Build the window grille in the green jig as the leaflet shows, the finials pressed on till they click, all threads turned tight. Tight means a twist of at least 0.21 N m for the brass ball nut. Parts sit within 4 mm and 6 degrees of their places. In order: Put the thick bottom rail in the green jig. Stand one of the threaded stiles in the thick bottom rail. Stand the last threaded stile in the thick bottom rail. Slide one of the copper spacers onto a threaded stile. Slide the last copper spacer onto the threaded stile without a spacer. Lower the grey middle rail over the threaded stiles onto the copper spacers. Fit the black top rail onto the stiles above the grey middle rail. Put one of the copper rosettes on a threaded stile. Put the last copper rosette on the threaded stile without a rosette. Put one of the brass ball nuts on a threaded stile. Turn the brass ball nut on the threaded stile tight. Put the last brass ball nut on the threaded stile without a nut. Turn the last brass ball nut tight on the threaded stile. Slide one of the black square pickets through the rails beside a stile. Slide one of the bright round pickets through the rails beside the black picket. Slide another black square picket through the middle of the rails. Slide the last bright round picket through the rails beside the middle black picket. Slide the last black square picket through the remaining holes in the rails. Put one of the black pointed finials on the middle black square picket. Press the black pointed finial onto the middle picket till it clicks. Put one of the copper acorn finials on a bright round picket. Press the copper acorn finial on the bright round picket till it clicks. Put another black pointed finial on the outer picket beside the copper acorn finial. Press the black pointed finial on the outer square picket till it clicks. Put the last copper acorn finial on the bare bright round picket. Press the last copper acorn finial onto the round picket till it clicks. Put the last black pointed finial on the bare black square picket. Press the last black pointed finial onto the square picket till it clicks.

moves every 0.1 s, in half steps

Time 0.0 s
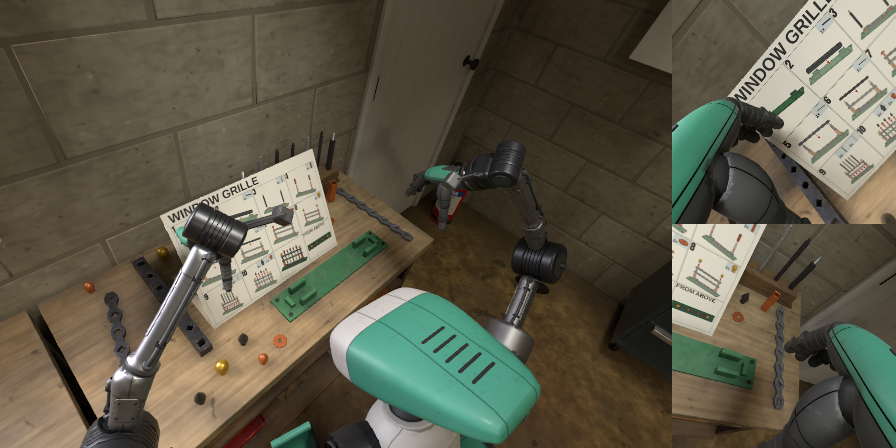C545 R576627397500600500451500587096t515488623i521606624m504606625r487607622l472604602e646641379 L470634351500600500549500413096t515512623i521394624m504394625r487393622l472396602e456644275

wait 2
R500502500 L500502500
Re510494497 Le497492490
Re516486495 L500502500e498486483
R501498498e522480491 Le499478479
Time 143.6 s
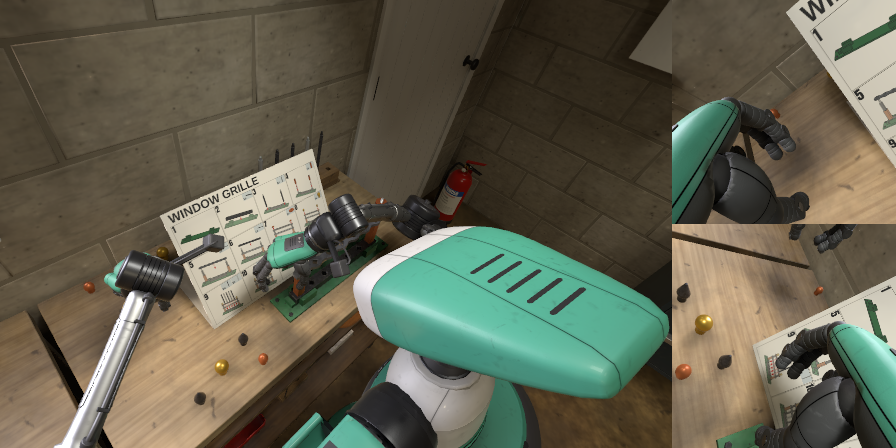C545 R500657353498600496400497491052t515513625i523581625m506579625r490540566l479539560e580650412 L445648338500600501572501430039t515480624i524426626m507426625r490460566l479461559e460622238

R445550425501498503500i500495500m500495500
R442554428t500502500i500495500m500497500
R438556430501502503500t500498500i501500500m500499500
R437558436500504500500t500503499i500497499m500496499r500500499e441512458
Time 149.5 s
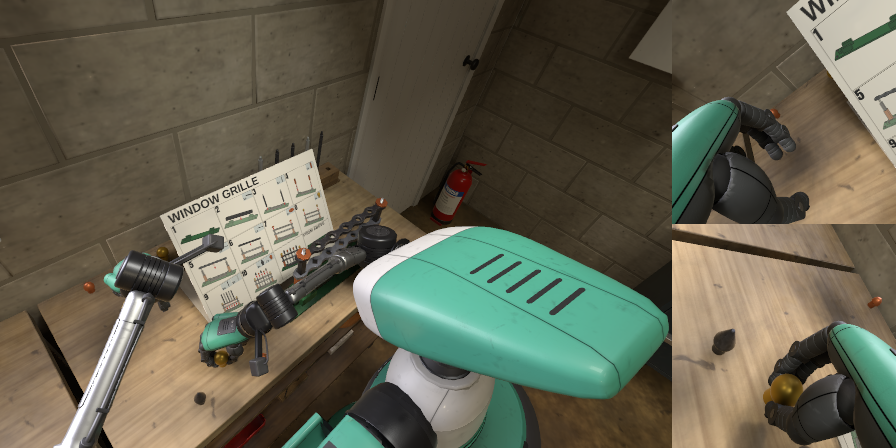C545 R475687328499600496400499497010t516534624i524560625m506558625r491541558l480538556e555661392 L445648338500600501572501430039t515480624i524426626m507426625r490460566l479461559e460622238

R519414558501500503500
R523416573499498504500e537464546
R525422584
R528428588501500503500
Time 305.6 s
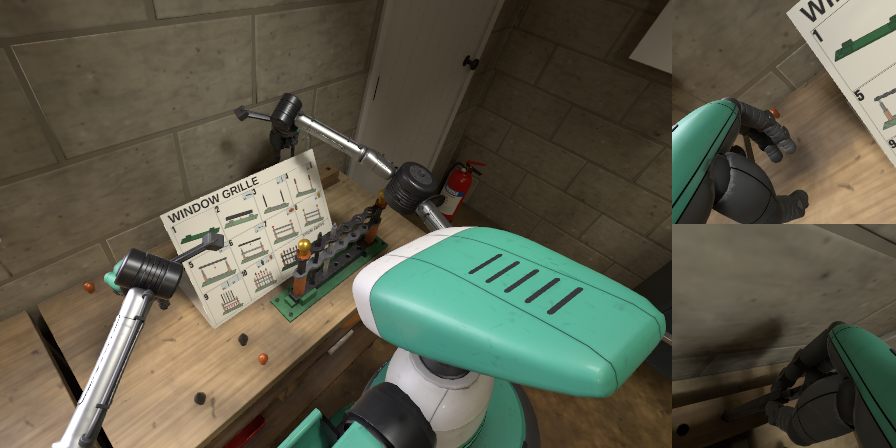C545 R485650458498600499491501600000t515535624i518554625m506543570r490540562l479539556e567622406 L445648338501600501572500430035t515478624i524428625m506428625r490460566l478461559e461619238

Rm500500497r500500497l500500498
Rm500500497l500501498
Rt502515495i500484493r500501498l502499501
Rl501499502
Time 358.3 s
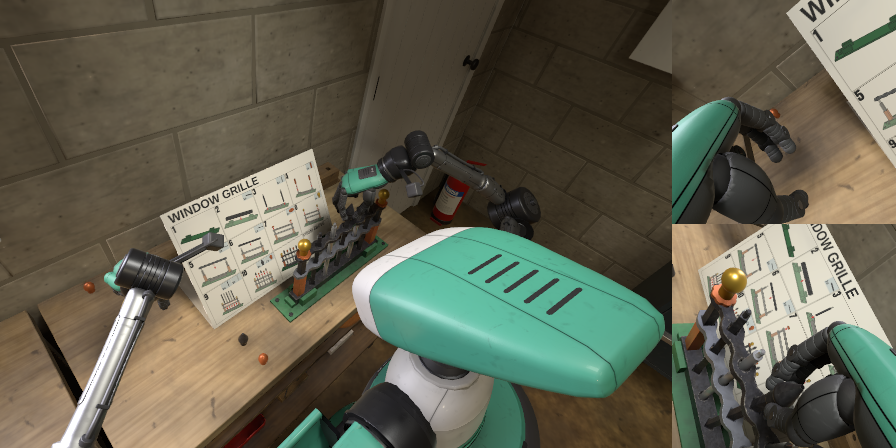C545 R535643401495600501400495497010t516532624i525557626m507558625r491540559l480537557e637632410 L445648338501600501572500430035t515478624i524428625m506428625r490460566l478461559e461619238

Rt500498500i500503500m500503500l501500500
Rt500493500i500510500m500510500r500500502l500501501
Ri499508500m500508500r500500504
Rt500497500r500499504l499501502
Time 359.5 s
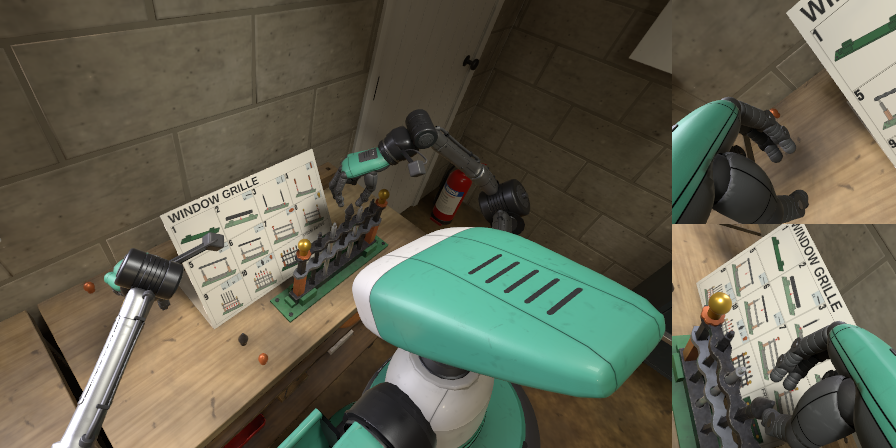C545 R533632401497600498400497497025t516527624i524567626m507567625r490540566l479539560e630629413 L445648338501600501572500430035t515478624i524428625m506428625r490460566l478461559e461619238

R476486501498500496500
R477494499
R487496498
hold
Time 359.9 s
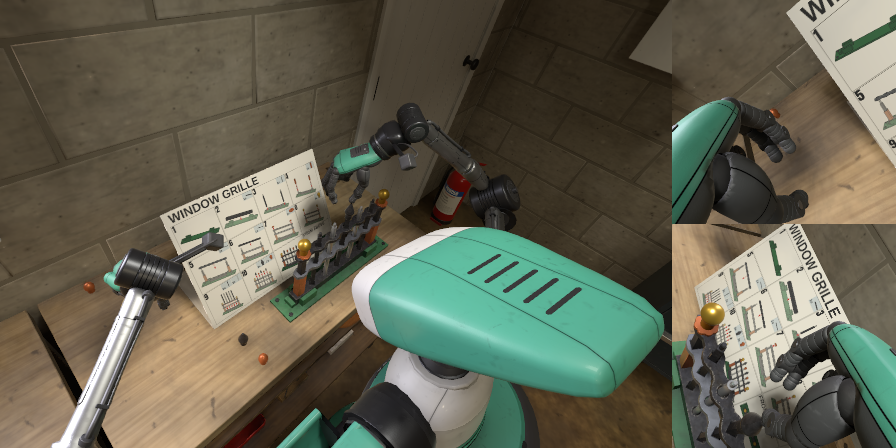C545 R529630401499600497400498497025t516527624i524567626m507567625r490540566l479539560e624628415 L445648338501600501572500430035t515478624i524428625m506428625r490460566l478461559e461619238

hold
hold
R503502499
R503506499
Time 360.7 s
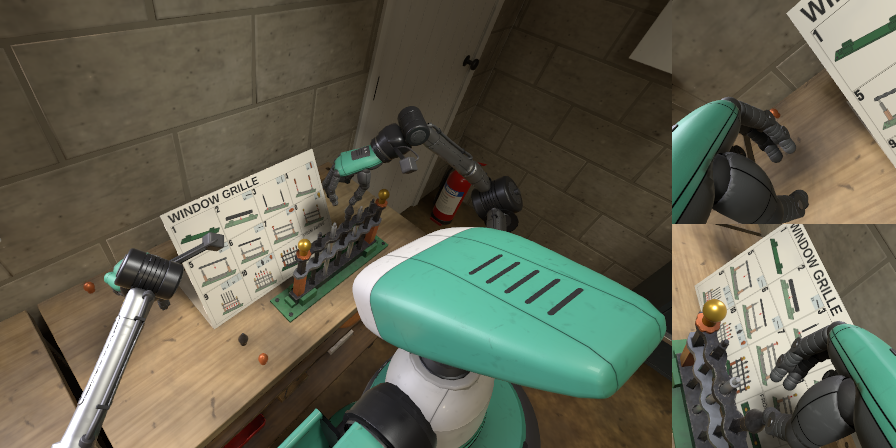C545 R530632401498600497400498497024t515528624i524567626m507567625r490540566l479539560e625629414 L445648338501600501572500430035t515478624i524428625m506428625r490460566l478461559e461619238

R504522501
R503526502
R502530501t500496502
R501532503t500493503
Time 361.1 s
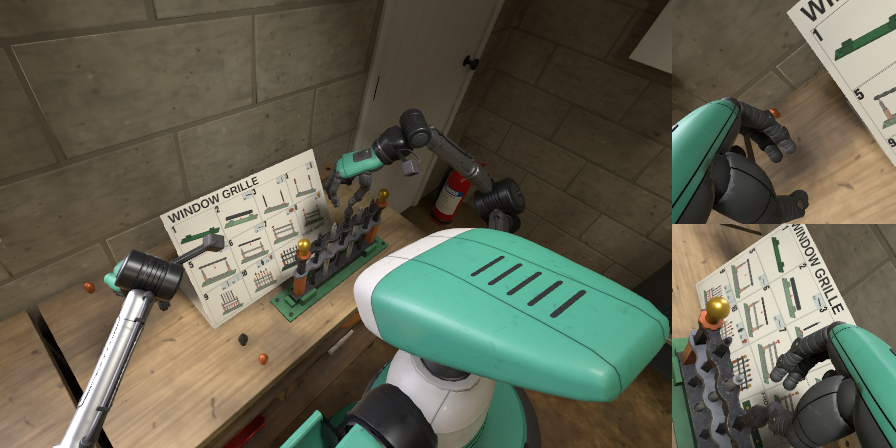C545 R531633400498600498400498497018t514534622i524567626m507567625r490540566l479539560e627629414 L445648338500600501572500430035t515478624i524428625m506428625r490460566l478461559e461619238

Rt501490504
Rt501488504
Rt501486504
Rt501485504
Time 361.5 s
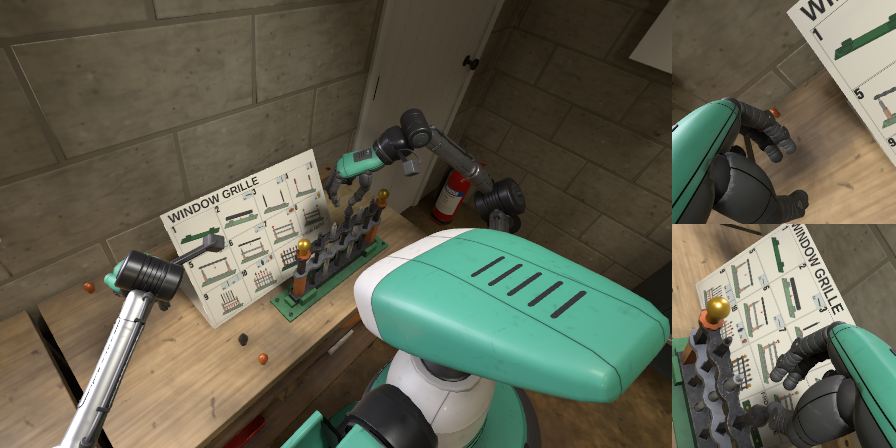C545 R531632400498600498400498497018t514533623i524567626m507567625r490540566l479539560e627629414 L445648338501600501572500430035t515478624i524428625m506428625r490460566l478461559e461619238

R498532503t502484504
Rt502484503
Rt502483503
Rt502483503
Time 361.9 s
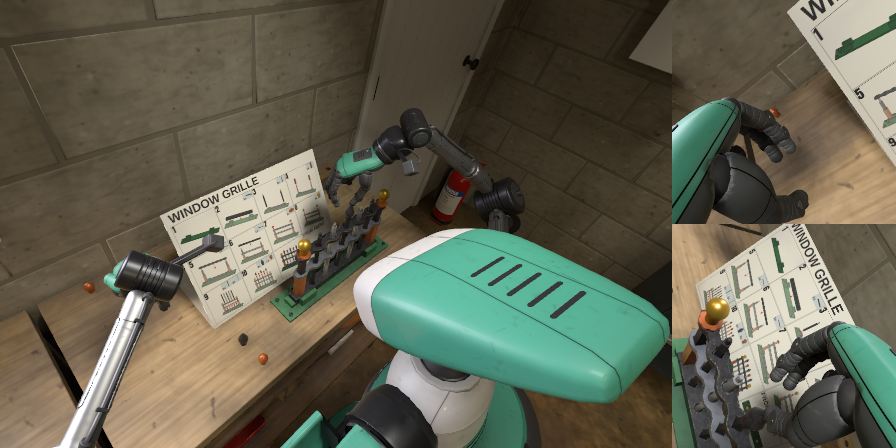C545 R531632400498600498400498497022t515529624i524567626m507567625r490540566l479539560e626629414 L445648338500600501572500430035t515478624i524428625m506428625r490460566l478461559e461619238

Rt502483503
Rt502484502
R498520503t502479502i500504500m500504500
R497494501t501478501
R490476486499498502500t500479501
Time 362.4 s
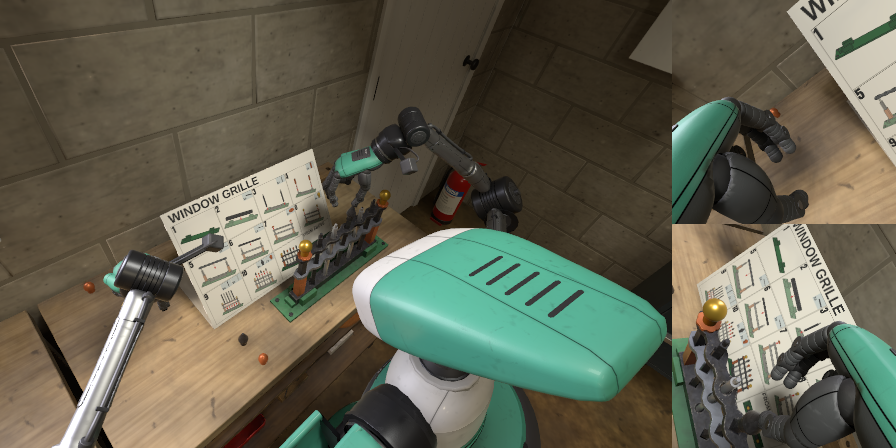C545 R530632400500600497400500497038t517517626i524570626m507570625r490540566l479539560e625629414 L445648338501600501572500430035t515478624i524428625m506428625r490460566l478461559e461619238

R481470461498496506500t499494500
R466480432498494506500t499510499e464484507
R451494415500492507500t499514499e450482507
R443510409500492507500t499511499e442486507
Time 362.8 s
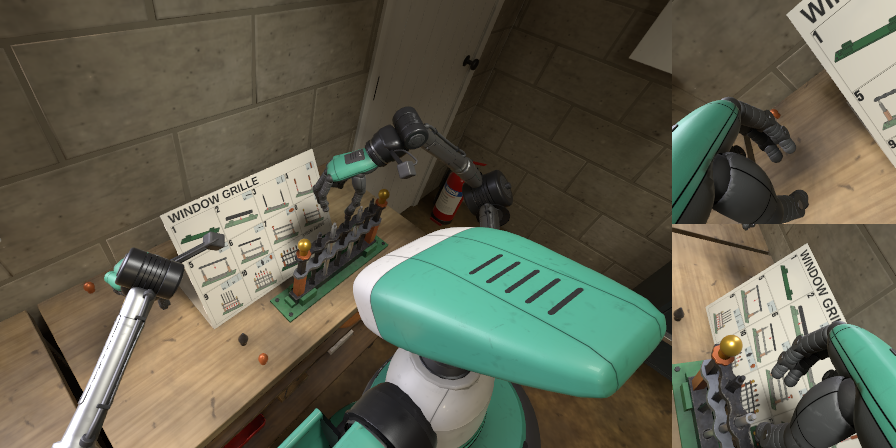C545 R524628388496600496400496493039t516517625i524571626m507571625r490540566l479539560e617626416 L445647338500600501572500430035t515478624i524428625m506428625r490460566l478461559e461619238

R445526410498494506500e445494507
R449544415499498504500e446498505
R452558420499502504500t500501500
R455572427499506504500
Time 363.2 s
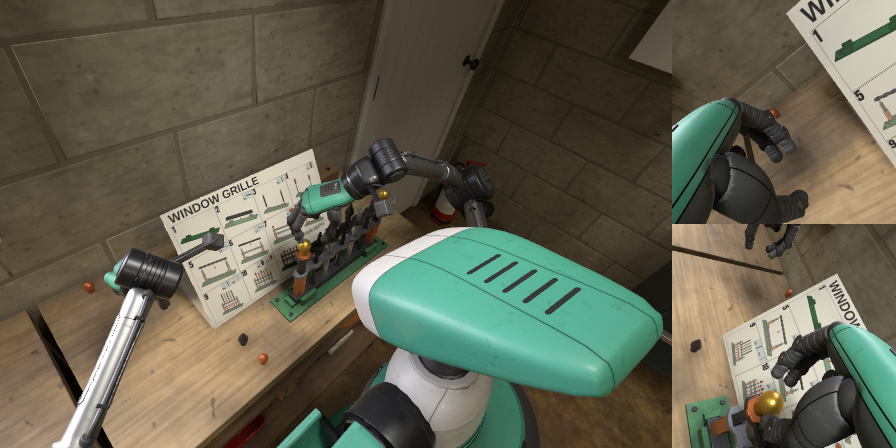C545 R513636370493600496401493491034t515522625i524571626m507571625r490540566l479539560e605625417 L445648338501600501572500430035t515478624i524428625m506428625r490460566l478461559e461619238

R458580433499508502500
R463588440498510499500
R468590443499514497500
R470592444499516497500e437514489
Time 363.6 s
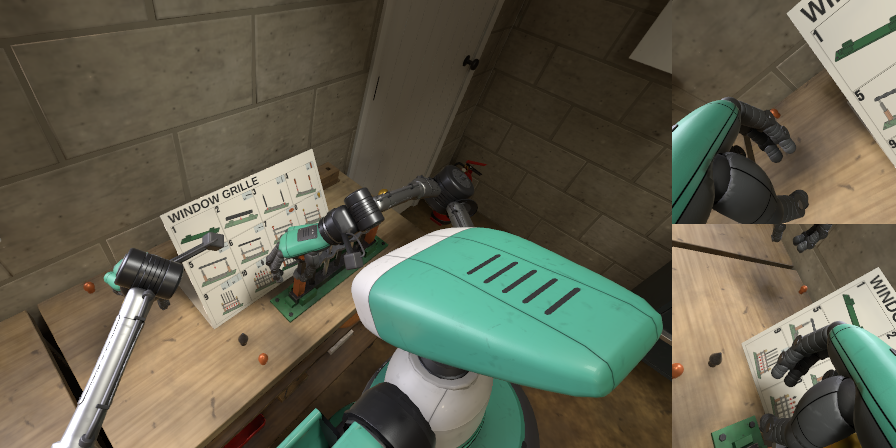C545 R505654357494600496400494498034t515522625i524571626m507571625r490540566l479539560e593629417 L445648338500600501572500430035t515478624i524428625m506428625r490460566l478461559e461619238

R471592442499516497500
R472592441501518496500
R473592439501518496500
R474584442501518496500
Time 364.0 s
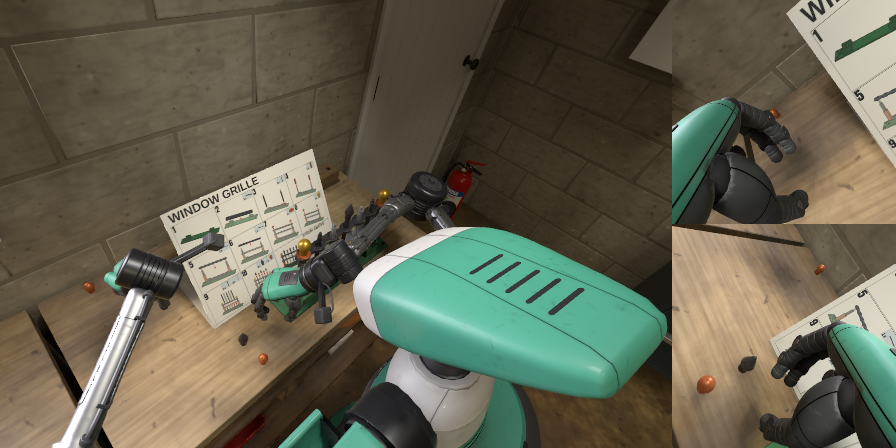C545 R499673344497600497401497511034t515522625i524571626m507571625r490540566l479539560e577634412 L445648338500600501572500430035t515478624i524428625m506428625r490460566l478461559e461619238

R477576444498516496500
R481560453499514497500e440522467
R487544465499512497500e456514473
R493526478e473508482
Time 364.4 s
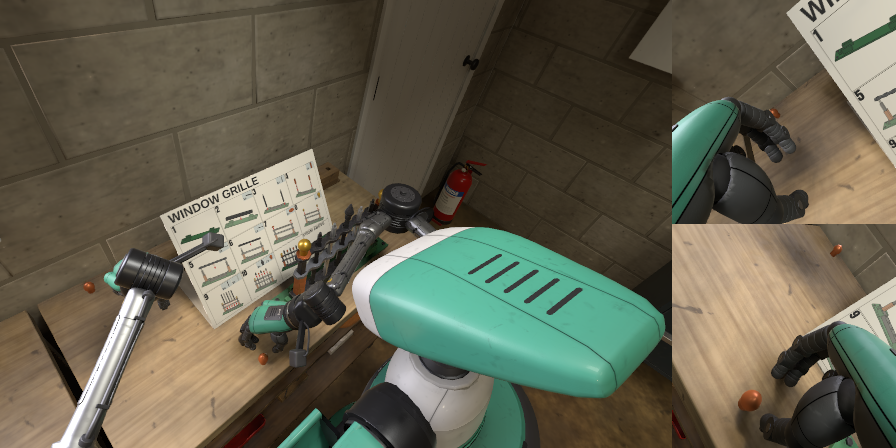C545 R495687334500600496402500521034t515522625i524571626m507571625r490540566l479539560e564639406 L445648338501600501572500430035t515478624i524428625m506428625r490460566l478461559e461619238

R497512491
hold
hold
R504512498502502501500
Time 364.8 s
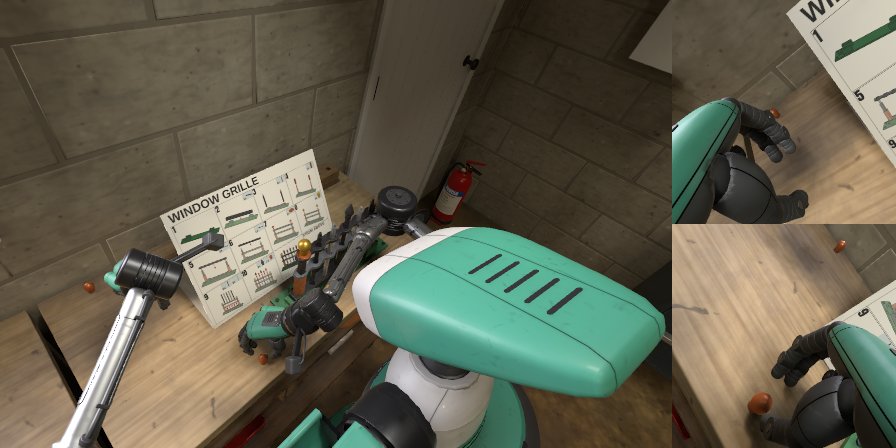C545 R494688333500600496402501522034t515522625i524571626m507571625r490540566l479539560e562639405 L445648338501600501572500430035t515478624i524428625m506428625r490460566l478461559e461619238

R505526496
R505534496
R501534498
R500522500
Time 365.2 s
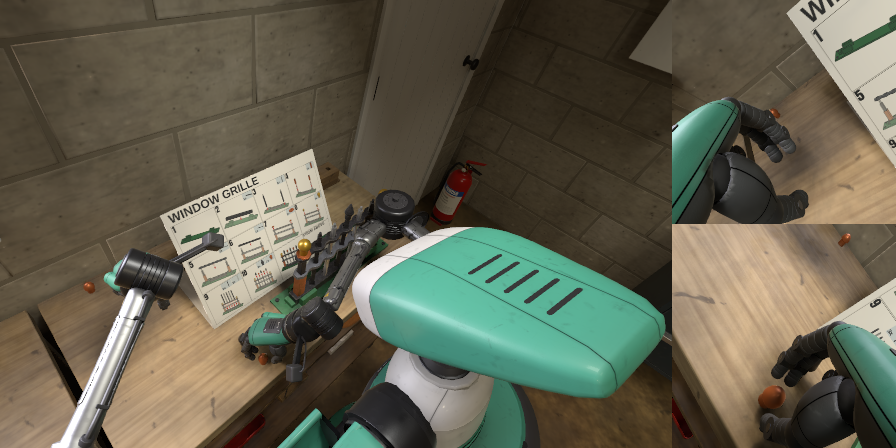C545 R495694333499600497403500523034t515522625i524571626m507571625r490540566l479539560e562643404 L445648338501600501572500430035t515478624i524428625m506428625r490460566l478461559e461619238

hold
hold
hold
Rt500506500i500494500m500495500
hold
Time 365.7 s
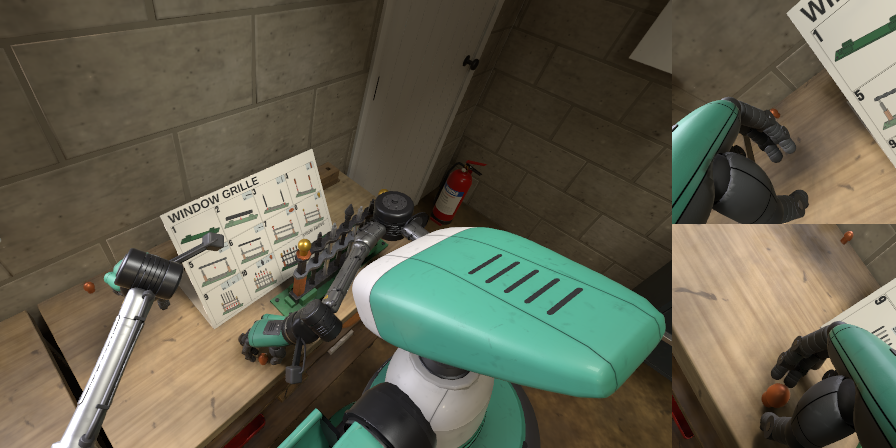C545 R495695333499600497403500523028t515525625i524568626m507568626r490540566l479539560e562643404 L445648338501600501572500430035t515478624i524428625m506428625r490460566l478461559e461619238

Rt500506500i500493500m500494500
Rt500506500i500493500m500494500
Rt500505500i500493500m500494500
Rt500505500m500494500
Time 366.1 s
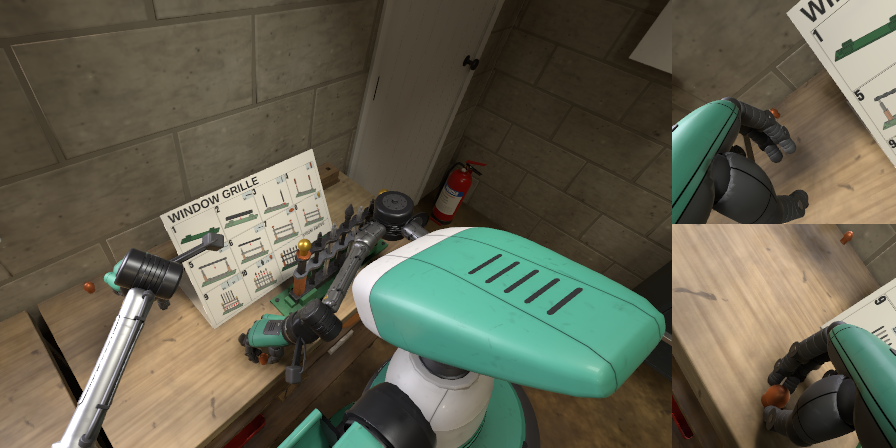C545 R495695333499600497403500523017t515530625i524561626m507562626r490540566l479539560e562643404 L445648338501600501572500430035t515478624i524428625m506428625r490460566l478461559e461619238

Rt500500499i500499499m500494499
Rt501507498i499495498m500498499l500500499
Rt501513497i499493498m499497498r500500498l500500498
Rt501515496r500500497l501500497
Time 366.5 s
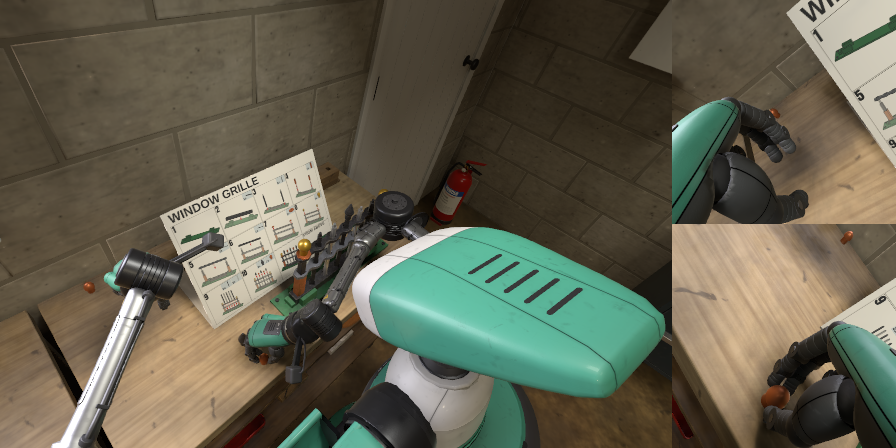C545 R495695333499600497403500523015t515530625i524560626m506560626r490540565l478539559e562643404 L445648338501600501572500430035t515478624i524428625m506428625r490460566l478461559e461619238

Ri499493498m499496498r500500497
Rm500495498r500500497l501501497
Ri498492497r500500497
hold
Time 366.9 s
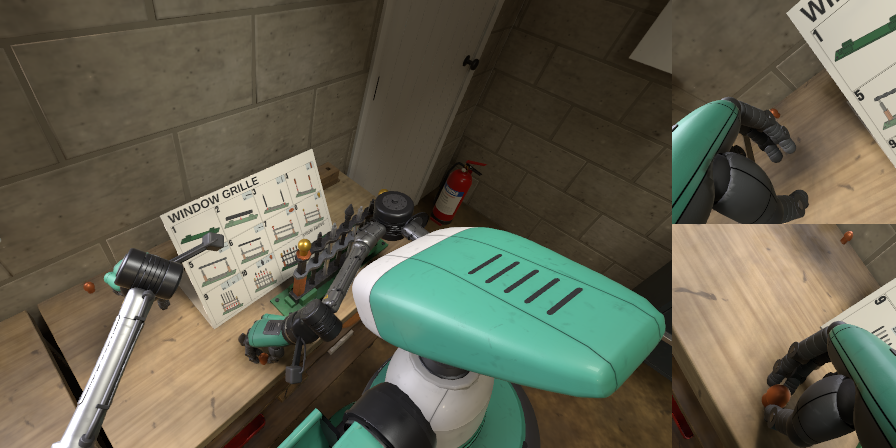C545 R495695333499600497403500523014t515531625i524560626m506561626r490540561l479540555e562643404 L445648338501600501572500430035t515478624i524428625m506428625r490460566l478461559e461619238

Rr500500497l500500498
Rl501499501
Rl501499501
hold
Rl501499501
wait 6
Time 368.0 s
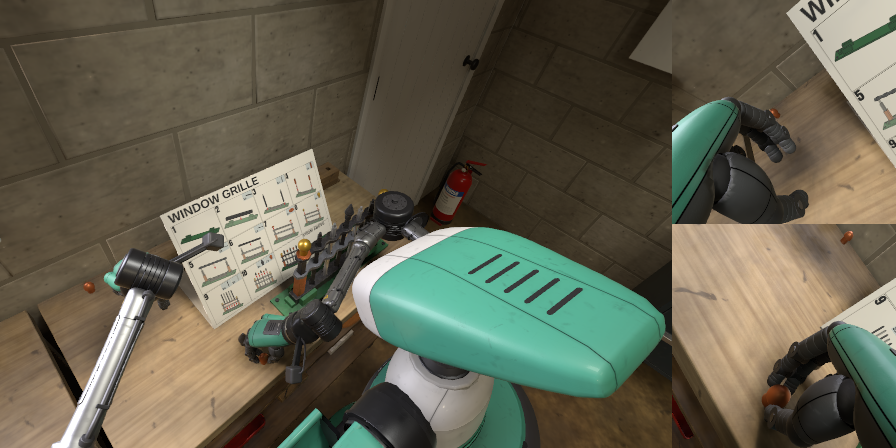C545 R495695333499600497403500523014t515531625i524560626m506561626r490540559l480538556e562643404 L445648338501600501572500430035t515478624i524428625m506428625r490460566l478461559e461619238

R501478503
R499456509
R492440530502500501500e518466517
R486436553e534462525
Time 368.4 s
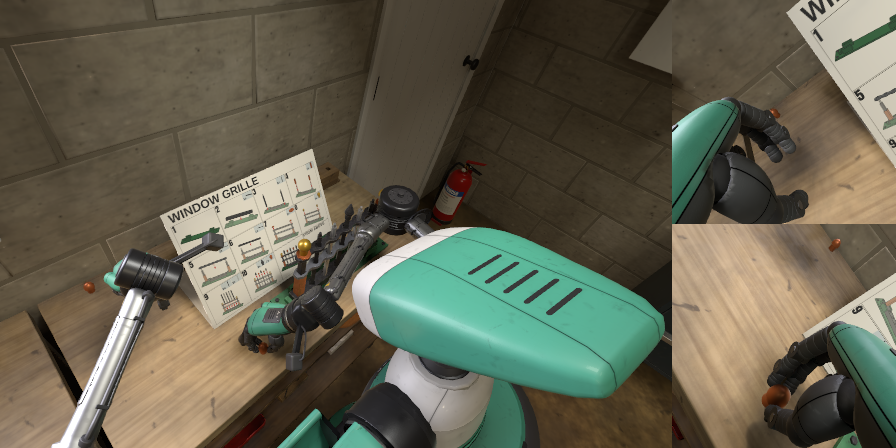C545 R494686337499600497403499523014t515531625i524560626m506561626r490540559l480538556e564639406 L445648338501600501572500430035t515478624i524428625m506428625r490460566l478461559e461619238

R484432574e548466529
R484430585e557472533
R487432592499498502500e557476526
R488434593e558478524
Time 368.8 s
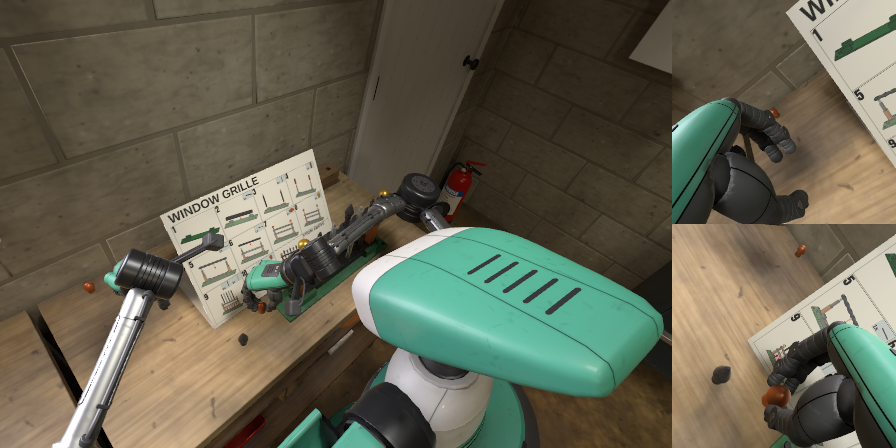C545 R491672355498600497402499522014t515531625i524560626m506561626r490540559l480538556e574633412 L445648338501600501572500430035t515478624i524428625m506428625r490460566l478461559e461619238

R493434594
R498434593
R503432593
R508434592
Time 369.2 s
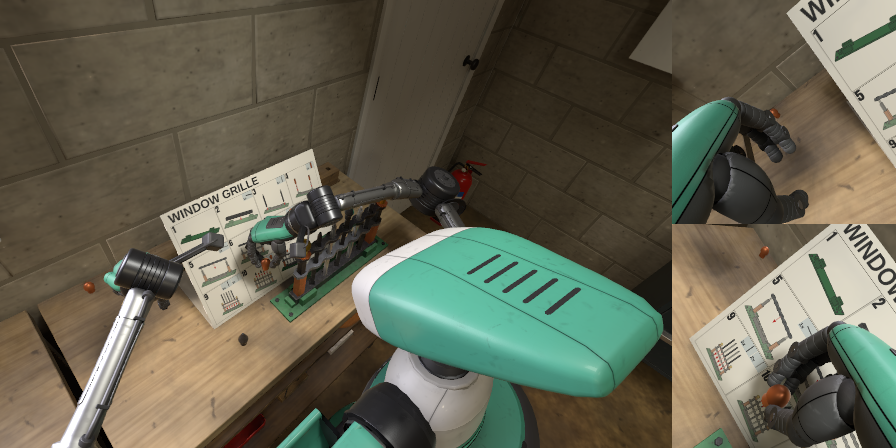C545 R490658375497600497402498522014t515531625i524560626m506561626r490540559l480538556e585629415 L445648338501600501572500430035t515478624i524428625m506428625r490460566l478461559e461619238

R517434590500498500500
R525434589
R536434587e556482506
R548436583
